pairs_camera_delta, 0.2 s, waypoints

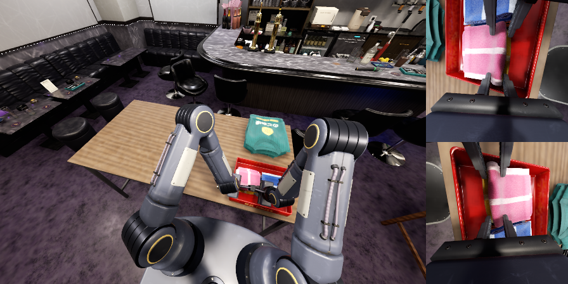R 237 262 767, -13 21 97, 22 -95 24, 26. L 138 242 782, 33 30 89, -21 95 -24, 26. Base. Camera 822, 0 -65 -76

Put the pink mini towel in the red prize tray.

R: position x=-1 y=+4 z=-8 | L: position x=-2 y=+4 z=-8 rotation rx=-0.2 ry=+0.0 rz=+0.0 | base forward=+0 left=+0 turn_left=+0.0
